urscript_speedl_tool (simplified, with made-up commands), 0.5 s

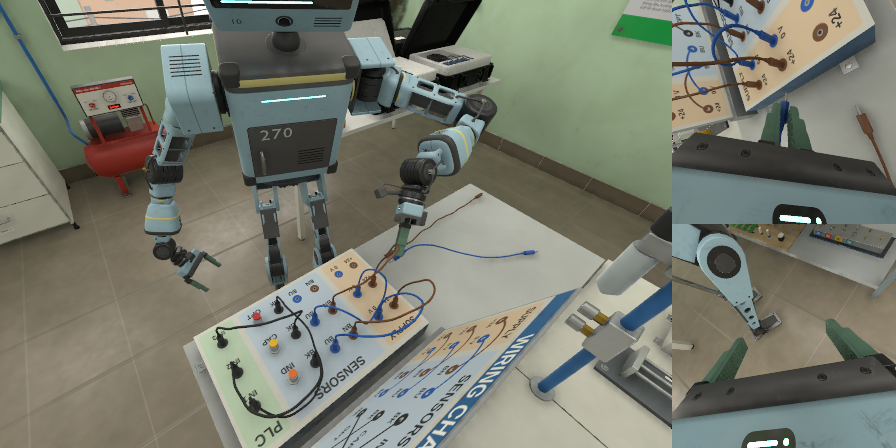R -478 1031 768, 68 73 -6, -14 5 -99, 110. L 177 583 523, -21 72 -66, 6 68 73, 12. Base. Camera 1512, 2 69 73, 100 -3 0

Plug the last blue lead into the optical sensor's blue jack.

right: speedl(in_tool([0.000, 0.000, 0.000, 0.00, 0.00, 0.00]), a=5)
right: rq_move(0)
left: speedl(in_tool([0.171, -0.024, 0.016, -0.12, -0.18, 1.22]), a=5)
left: rq_move(255)
set_base([0.000, 0.000, 0.000])
